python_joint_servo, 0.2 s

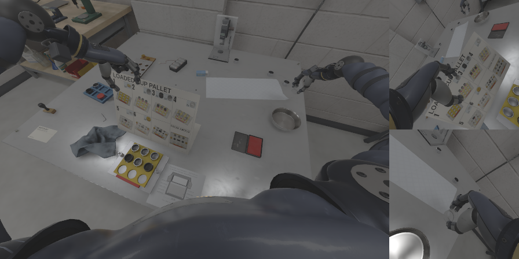R joints 61 76 -69 60 92 -43 -7, 550 -661 875, 1 -1 -100, 98 -21 1, 31, tips 15 22 125, 24 68 126, 6 69 125, -10 41 57, -22 42 51. L joints 94 52 -80 102 104 -66 -14, 525 149 1054, 0 0 -100, -43 90 0, 54, tips 15 -12 125, 24 -81 126, 6 -82 126, -10 -40 66, -21 -39 60. Torso joints 663. Base. Camera 116 -13 1358, 51 -10 -86, -19 -98 0
right.servo_j([1.065, 1.330, -1.207, 1.045, 1.603, -0.749, -0.127])
right.gripper.move(0.031)
right.move_thumb(0.015, 0.022, 0.125)
right.move_index(0.024, 0.068, 0.126)
right.move_middle(0.006, 0.069, 0.125)
right.move_ring(-0.010, 0.041, 0.057)
right.move_little(-0.022, 0.042, 0.051)
left.servo_j([1.645, 0.905, -1.403, 1.786, 1.814, -1.155, -0.246])
left.gripper.move(0.054)
left.move_thumb(0.015, -0.012, 0.125)
left.move_index(0.024, -0.081, 0.126)
left.move_middle(0.006, -0.082, 0.126)
left.move_ring(-0.010, -0.040, 0.066)
left.move_little(-0.021, -0.039, 0.060)
torso.move(0.663)
base.move(0.000, 0.000, 0.000)

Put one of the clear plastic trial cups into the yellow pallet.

right.servo_j([1.199, 1.317, -1.245, 1.031, 1.705, -0.872, -0.328])
right.gripper.move(0.017)
right.move_thumb(0.016, 0.035, 0.122)
right.move_index(0.023, 0.062, 0.124)
right.move_middle(0.006, 0.065, 0.124)
right.move_ring(-0.010, 0.043, 0.056)
left.servo_j([1.651, 0.904, -1.400, 1.783, 1.819, -1.163, -0.245])
left.move_ring(-0.010, -0.041, 0.065)
torso.move(0.658)
